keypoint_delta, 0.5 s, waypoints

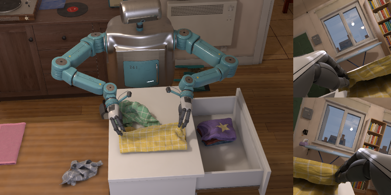R -133 1324 1318, 41 72 -56, -23 -51 -83, 0, tips 13 42 126, 21 49 125, 4 52 126. L 135 1312 1344, -25 77 -59, -23 55 81, 0, tips 14 -39 125, 22 -48 125, 4 -49 125. Base. Camera 1600, -1 65 76, 100 2 0

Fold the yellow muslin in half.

R498522524503507514502504505t503511497i499494498m500497499 L501532530496507512498504503t502483494i498508496m500502498 B500500500
